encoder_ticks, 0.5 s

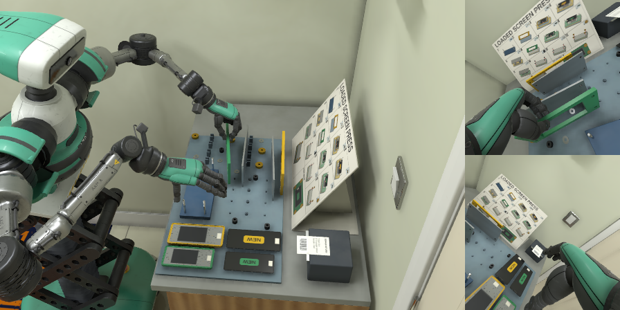R joints 102 70 -77 135 59 -71 58, 499 -166 252, 25 4 -97, 95 17 25, 96, tips 15 -12 123, 21 106 124, 4 106 125, -13 107 122, -28 104 102. L joints 73 66 -65 123 48 -78 66, 523 222 119, 1 -3 -100, -99 -16 -1, 4, tips 15 -37 124, 23 -56 126, 6 -56 125, -10 -43 56, -22 -42 51. Torso joints 220. Base. Camera 680 -966 1080, -9 75 -66, 99 10 -2
3207,2848,1176,3578,2715,1239,2712,96,15,-12,123,21,106,124,4,106,125,-13,107,122,-28,104,102,2878,2798,1305,3453,2595,1160,2803,4,15,-37,124,23,-56,126,6,-56,125,-10,-43,56,-22,-42,51,220,0,0,2048

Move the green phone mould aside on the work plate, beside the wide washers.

3207,2847,1176,3578,2715,1239,2712,96,15,-12,123,21,106,124,4,106,125,-13,107,122,-28,104,102,2841,2810,1295,3456,2554,1211,2831,0,17,-53,119,22,-48,122,6,-50,122,-11,-43,56,-21,-41,52,220,0,0,2048
